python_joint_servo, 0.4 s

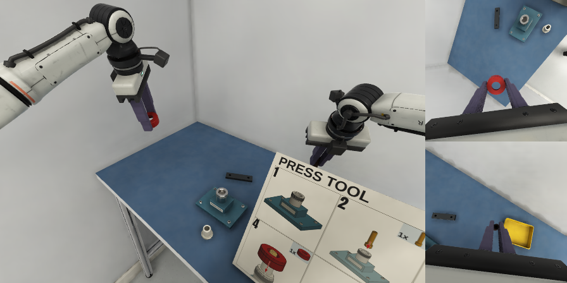R joints 104 36 -111 75 -97 63 52, 671 -267 1008, 44 -8 -90, -16 -99 0, 13. L joints 96 26 -69 57 72 -96 122, 668 239 1127, 32 0 -95, -94 -8 -32, 49. Torso joints 402. Base. Camera 159 8 1392, 84 8 -54, 9 -100 0
right.servo_j([1.812, 0.623, -1.935, 1.310, -1.686, 1.108, 0.910])
right.gripper.move(0.013)
left.servo_j([1.667, 0.461, -1.207, 1.001, 1.257, -1.672, 2.133])
left.gripper.move(0.049)
torso.move(0.402)
base.move(0.000, 0.000, 0.000)

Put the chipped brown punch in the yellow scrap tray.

right.servo_j([1.774, 0.847, -1.932, 1.361, -1.686, 1.026, 0.694])
right.gripper.move(0.000)
left.gripper.move(0.039)
